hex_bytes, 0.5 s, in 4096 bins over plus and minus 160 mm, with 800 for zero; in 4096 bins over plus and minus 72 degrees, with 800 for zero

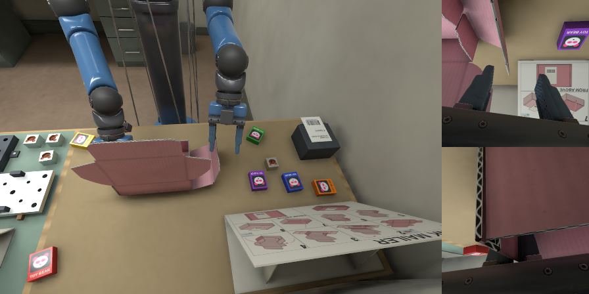R -256 586 273, 7 79 -61, 99 0 12, 12. L 50 476 323, 0 83 -55, 99 -6 -9, 60. Base. Camera 623, 7 83 56, 100 -8 0

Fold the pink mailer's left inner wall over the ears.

800800800800800800FFD94DA46A2279F7A56E45D4800800800
